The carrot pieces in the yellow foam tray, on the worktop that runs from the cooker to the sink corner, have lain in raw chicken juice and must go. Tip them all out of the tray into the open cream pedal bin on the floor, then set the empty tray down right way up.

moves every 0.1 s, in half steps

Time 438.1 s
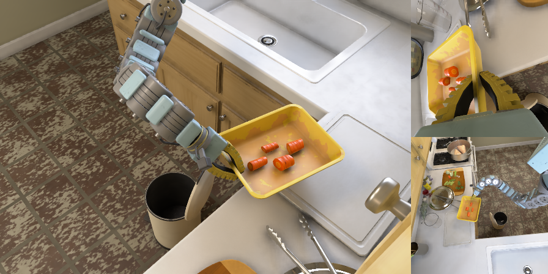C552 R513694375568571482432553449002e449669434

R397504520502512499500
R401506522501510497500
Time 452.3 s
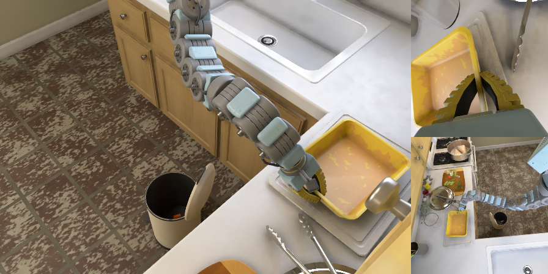C552 R567708366556581484430536439001e501667424

R497514499497502502500
hold
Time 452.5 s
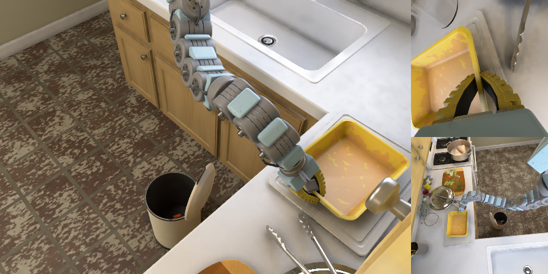C552 R567709366555581483429535439001e501668425

hold
R496502498500500500526
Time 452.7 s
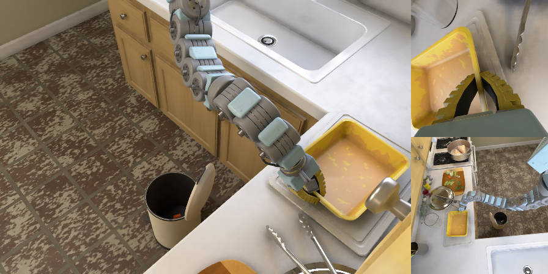C552 R567709366555582483429535439002e501668425

hold
hold
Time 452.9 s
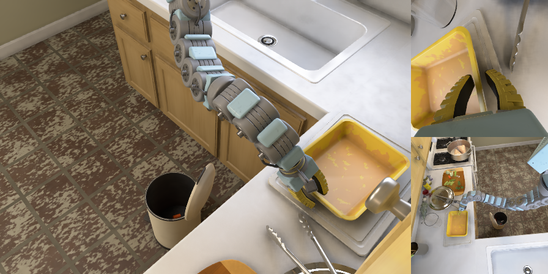C552 R567710366555582483429535439033e501668425

hold
R499492498
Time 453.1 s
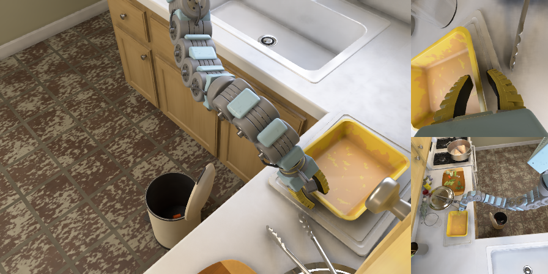C552 R567709366555582483429535439033e500668425

R497478495
R491460494
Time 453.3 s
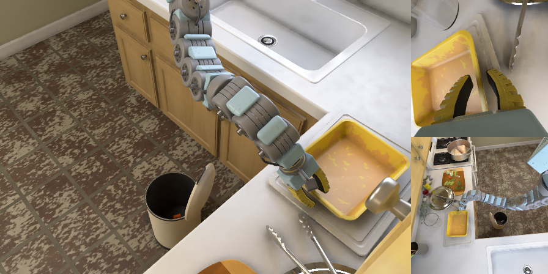C552 R566706366555581482429535439033e500667424

R487444495
R483432500500500500537
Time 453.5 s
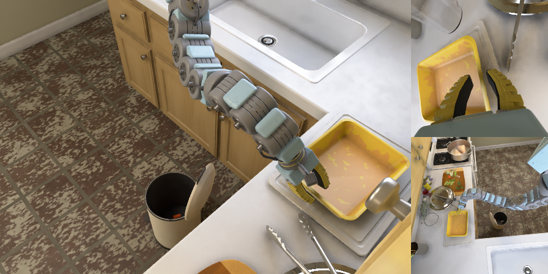C552 R564699365555581482429535439033e499664423

R481422508
R481422515
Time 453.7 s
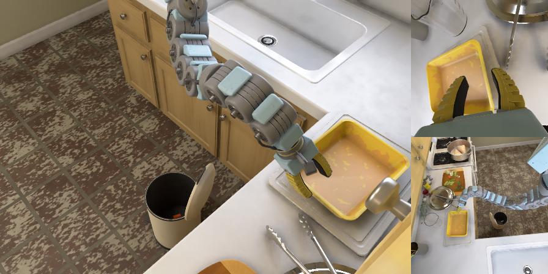C552 R562692366555581481429534439052e497661422

R483428514e477464484
R485440513
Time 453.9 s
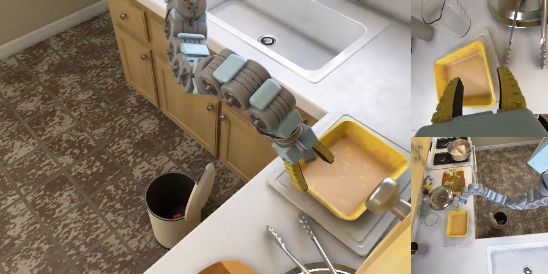C552 R560682368555581481429534439071e494657421

R488456511
R494472509
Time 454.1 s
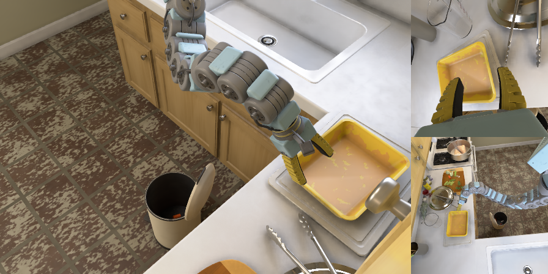C552 R559679369555581481429534439071e493655420

hold
hold
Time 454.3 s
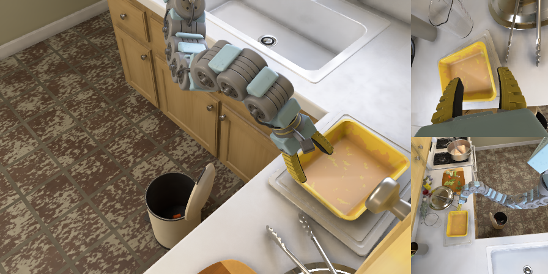C552 R559678369555581482429534439071e493654420

hold
hold
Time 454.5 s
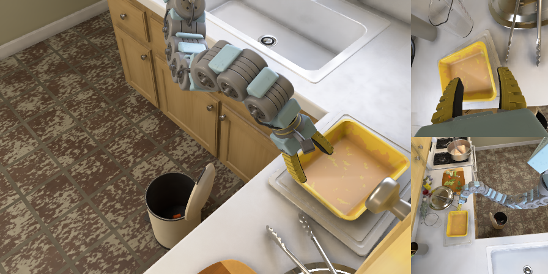C552 R559678369555581482429535439071e493654420

hold
hold
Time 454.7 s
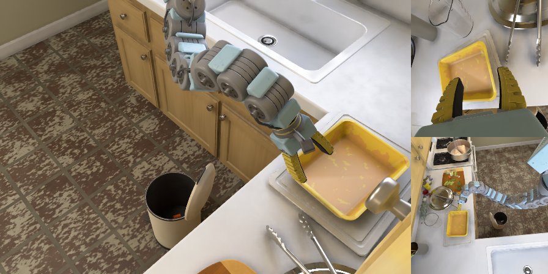C552 R559678369555581482429535439071e493654420

hold
hold
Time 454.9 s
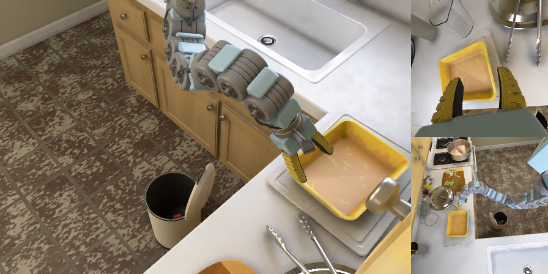C552 R559678369555581482429535439071e493654420

hold
hold
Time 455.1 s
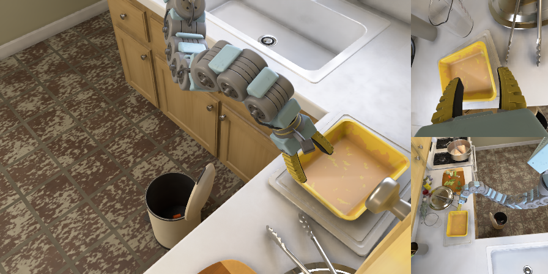C552 R559678369555581482429535439071e493654420

done
